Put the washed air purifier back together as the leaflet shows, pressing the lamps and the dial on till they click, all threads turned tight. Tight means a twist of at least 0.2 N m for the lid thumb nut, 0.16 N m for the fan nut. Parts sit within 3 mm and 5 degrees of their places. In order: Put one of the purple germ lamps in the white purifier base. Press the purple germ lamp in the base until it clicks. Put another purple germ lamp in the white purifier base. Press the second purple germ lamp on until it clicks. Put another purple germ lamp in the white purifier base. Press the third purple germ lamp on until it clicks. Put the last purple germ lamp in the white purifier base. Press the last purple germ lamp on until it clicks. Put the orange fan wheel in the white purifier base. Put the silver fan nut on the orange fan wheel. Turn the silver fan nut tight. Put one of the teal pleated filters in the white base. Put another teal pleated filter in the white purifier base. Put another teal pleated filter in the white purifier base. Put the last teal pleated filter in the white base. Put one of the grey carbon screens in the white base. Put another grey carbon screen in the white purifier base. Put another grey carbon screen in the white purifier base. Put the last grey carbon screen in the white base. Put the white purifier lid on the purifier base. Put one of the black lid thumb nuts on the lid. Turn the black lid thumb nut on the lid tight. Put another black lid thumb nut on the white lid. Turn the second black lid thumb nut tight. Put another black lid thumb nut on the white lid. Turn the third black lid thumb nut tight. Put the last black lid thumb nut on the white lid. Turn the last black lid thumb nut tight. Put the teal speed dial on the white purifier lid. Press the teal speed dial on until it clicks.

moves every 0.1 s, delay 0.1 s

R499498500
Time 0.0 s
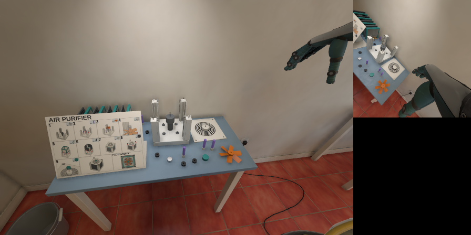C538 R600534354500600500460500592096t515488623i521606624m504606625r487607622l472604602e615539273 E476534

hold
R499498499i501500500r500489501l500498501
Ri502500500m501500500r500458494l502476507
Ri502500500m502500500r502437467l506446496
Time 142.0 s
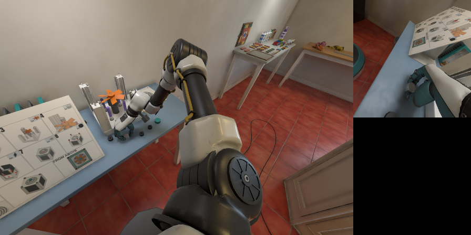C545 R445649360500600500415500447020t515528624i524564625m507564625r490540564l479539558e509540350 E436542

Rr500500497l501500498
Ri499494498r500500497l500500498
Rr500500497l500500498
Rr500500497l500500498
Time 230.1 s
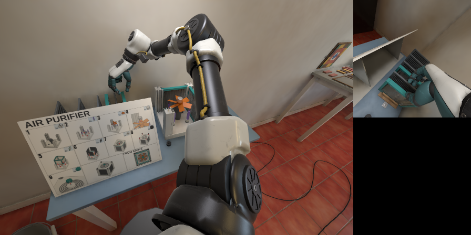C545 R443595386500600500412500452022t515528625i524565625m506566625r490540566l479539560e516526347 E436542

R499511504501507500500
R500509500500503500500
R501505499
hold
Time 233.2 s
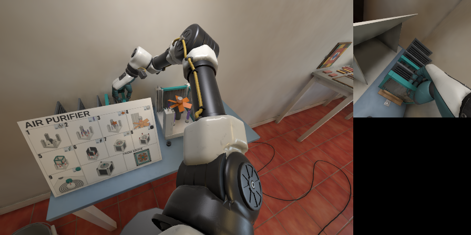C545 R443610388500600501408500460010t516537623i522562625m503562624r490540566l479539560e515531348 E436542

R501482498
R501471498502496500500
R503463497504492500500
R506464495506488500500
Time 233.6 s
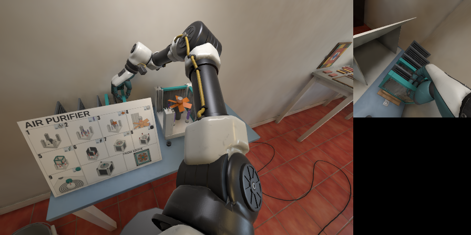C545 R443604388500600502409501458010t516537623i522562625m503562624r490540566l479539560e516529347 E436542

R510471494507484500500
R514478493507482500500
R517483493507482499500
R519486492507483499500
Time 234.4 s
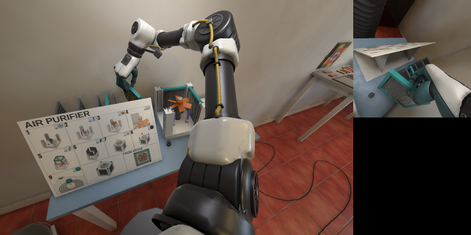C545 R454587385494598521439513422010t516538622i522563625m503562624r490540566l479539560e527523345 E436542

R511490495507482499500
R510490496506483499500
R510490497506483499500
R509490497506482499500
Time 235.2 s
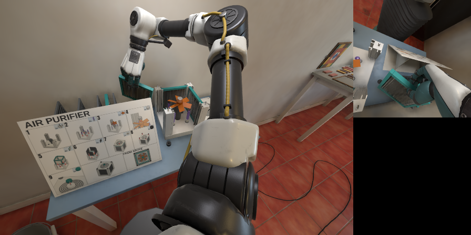C545 R462580383481592533487531406010t516538622i522563625m503562624r490540566l479539560e531520343 E436542

R507490498505482498500
R507490499505482498500
R507490499505482498500
R506490499505482498500
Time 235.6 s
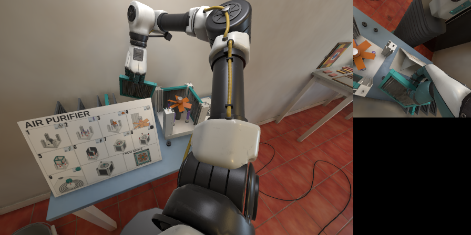C545 R465577383474590534514538409010t516538622i522563625m503562624r490540566l479539560e531517342 E436542

R506490499504481497500
R506490499504481497500
R506490499504482497500
R506489499504482497500
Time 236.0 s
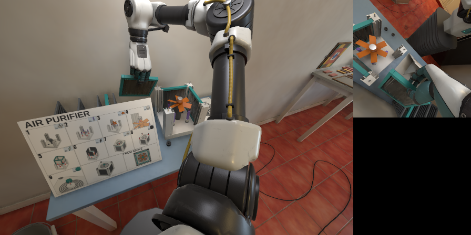C545 R467574383468589531540543419010t516538622i522563625m503562624r490540566l479539560e530514341 E436542

R507489499504482496500
R507490500503482496500
R507490500503482495500
R508489500503482495500
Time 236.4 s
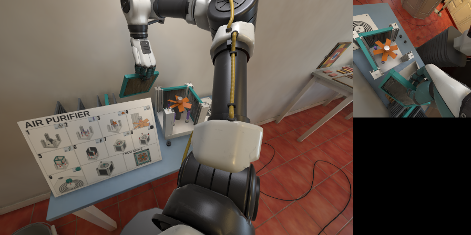C545 R470570384464590526563544436010t516538622i522563625m503562624r490540566l479539560e530511339 E436542

R508489500503482495500
R509489499502482494500
R510489500502482494500
R510489500501483494500
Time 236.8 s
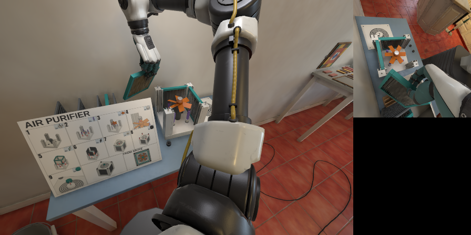C545 R473566384465592520581540457010t516538622i522563625m503562624r490540566l479539560e529508337 E436542

R511490500501483493500
R512490500501483493500
R513490500501483493500
R515489500501482492500
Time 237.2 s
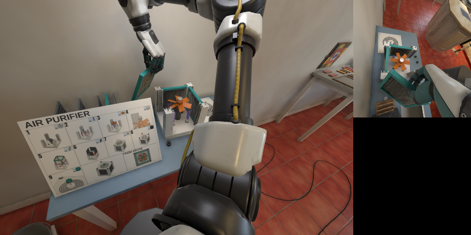C545 R478563385470595512593532481010t516538622i522563625m503562624r490540566l479539560e530506336 E436542

R516490501501483491500
R516491500500483491500
R515493500500483491500
R514495500499484490500
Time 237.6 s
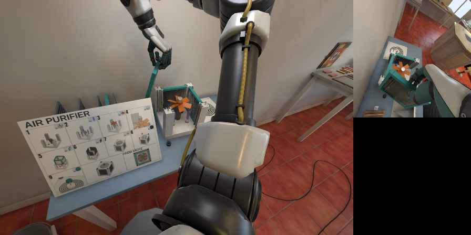C545 R485559385480598506598520507010t516538622i522563625m503562624r490540566l479539560e533505334 E436542

R512498500499485489500
R509501500499486489500
R506503499499487490500
R503503499499491493500
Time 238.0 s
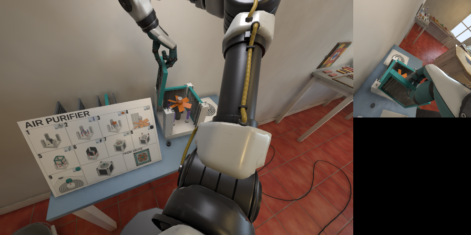C545 R490559386494600501596505529010t516538622i522563625m503562624r490540566l479539560e534505334 E436542

R501502499500495495500
R501501499
R500499498500499499500
hold
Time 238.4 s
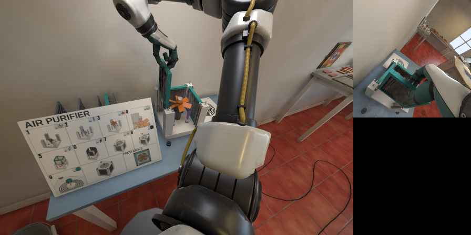C545 R492561386502600500593498538010t516538622i522563625m503562624r490540566l479539560e533505334 E436542

hold
hold
hold
hold
R500499498502499500500
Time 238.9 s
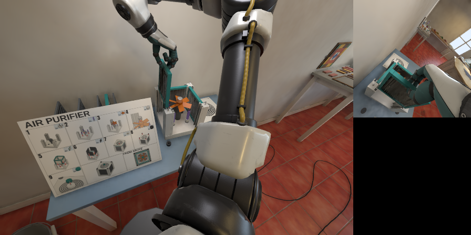C545 R491561386503600500592498538010t516538622i522563625m503562624r490540566l479539560e533505334 E436542

R500500497503497499500
R500501497504496498500
R500500497504497498500
hold
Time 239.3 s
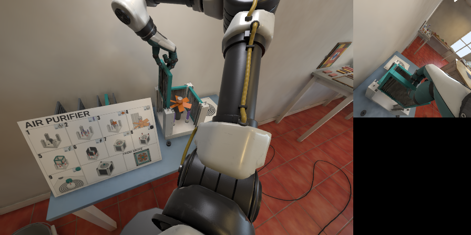C545 R491562386504600505591494542010t516538622i522563625m503562624r490540566l479539560e534505334 E436542

R500498498501499500500
hold
hold
hold
hold
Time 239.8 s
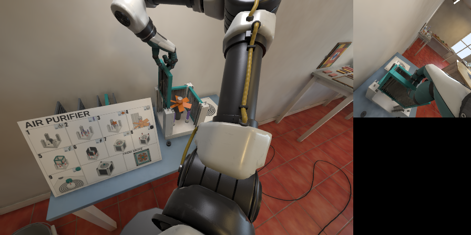C545 R491562385505600506590493543010t516538622i522563625m503562624r490540566l479539560e535504333 E436542

hold
R501498499500501499500
hold
R500498498500500499500
R500498498
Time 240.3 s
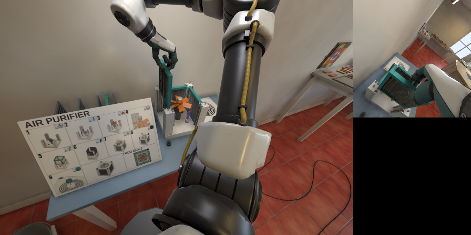C545 R491562386506600506590492542010t516538622i522563625m503562624r490540566l479539560e534504333 E436542

hold
hold
hold
hold
hold
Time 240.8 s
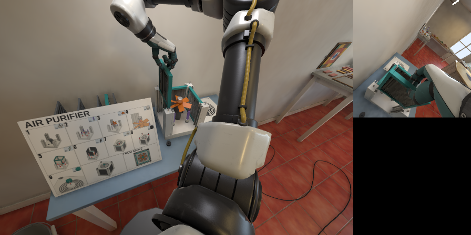C545 R491562385506600506590492543010t516538622i522563625m503562624r490540566l479539560e534504333 E436542

hold
R500500499
R500501499
R500501499
R500501498
R501501498
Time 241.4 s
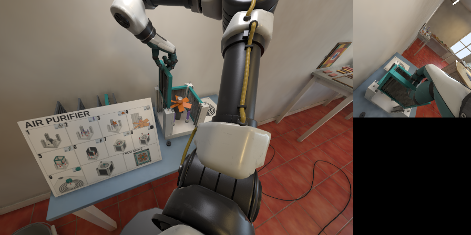C545 R491563386506600506590492543010t516538622i522563625m503562624r490540566l479539560e534505334 E436542

R501501498
R500501498
R500501499
R500500499
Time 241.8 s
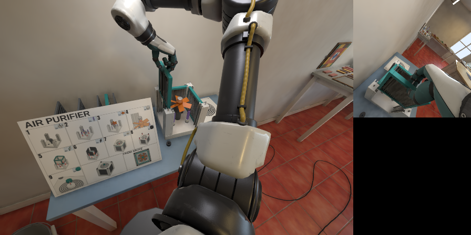C545 R491564386506600506590492543010t516538622i522563625m503562624r490540566l479539560e534505334 E436542

hold
R501499498
hold
hold
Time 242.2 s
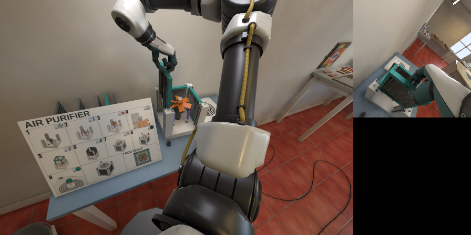C545 R491565386506600506590492543010t516538622i522563625m503562624r490540566l479539560e534506334 E436542

R500497498
hold
hold
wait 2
R500504499
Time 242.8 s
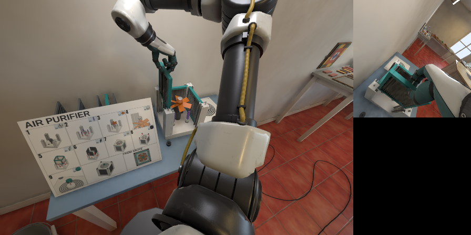C545 R491565386506600506590492543010t516538622i522563625m503562624r490540566l479539560e534506334 E436542

R500512499
R500523498
R501533499
R501539499
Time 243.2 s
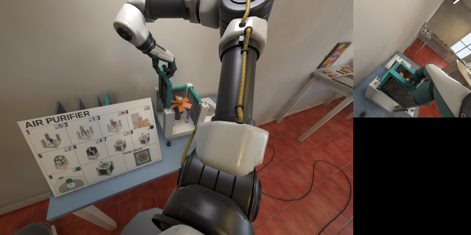C545 R491573386506600506590492543010t516538622i522563625m503562624r490540566l479539560e534508336 E436542

R500540498
R500540498
R500539498
R500533499
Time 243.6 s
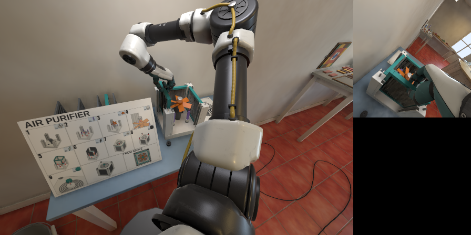C545 R491592386506600506590492543010t516538622i522563625m503562624r490540566l479539560e532516341 E436542

R500525499
R500516499
R501510498
R501504498
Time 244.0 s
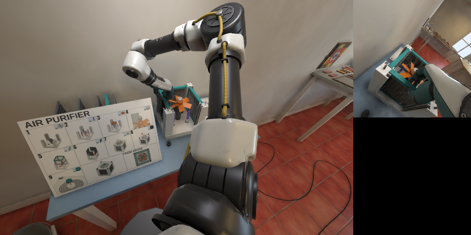C545 R491602386506600506590492543010t516538622i522563625m503562624r490540566l479539560e529519343 E436542

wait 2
Rt501508497i500496499m500497499
Rt499500500i500499500m500499500
Rt500498500i500502500m500502500
R500498499i500502500m500502500
R500492499
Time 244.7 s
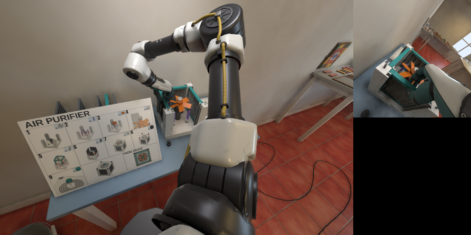C545 R491603386506600506590492543012t516536623i522564625m503563625r490540566l479539560e529520344 E436542

R500484499501501501500
R498479499501505503500i500498500m500499500
R496479498500509506500t500496501i500499500m501499500
R493484499500513508500t499494501i501500500m502501500
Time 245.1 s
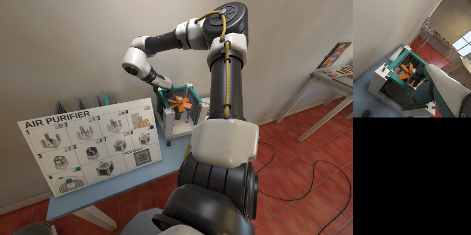C545 R491598386504600506592494540014t516536622i522565625m503564624r490540566l479539560e530518343 E436542

R490490500501515509500t499494501m503502500
R488494500501516509500t499496501i502501500m502502501
R488496500501517509500
R488497500501517508500t499498501
